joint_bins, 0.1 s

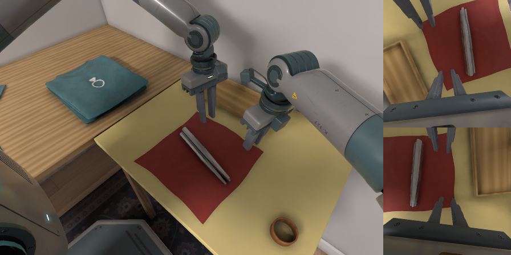R joints 88 42 -88 107 -90 83 -15, 595 -176 853, 3 14 -99, 98 -18 0, 25. L joints 110 13 -120 97 112 -57 152, 587 -11 850, -2 -13 -99, -98 18 0, 25. Torso joints 598. Base. Camera 224 -320 1343, 45 48 -76, 71 -71 -3

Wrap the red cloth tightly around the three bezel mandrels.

124 128 127 126 124 125 127 49 124 127 127 126 125 130 128 50 128 128 128 128
